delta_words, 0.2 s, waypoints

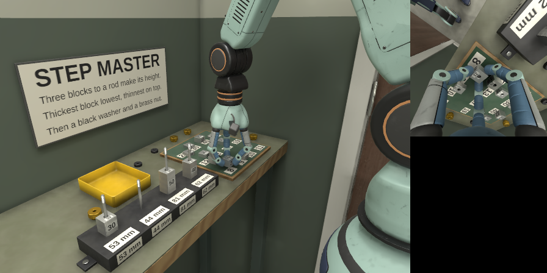R 57 331 652, 0 100 0, -88 0 47, 24, tips 0 -19 146, 18 10 146, -17 10 147. Base. Camera 354, 0 38 92, 100 1 0

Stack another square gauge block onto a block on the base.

R left 14 up 51 near 14 close 14t500509496i488495495m512492494 B500500500
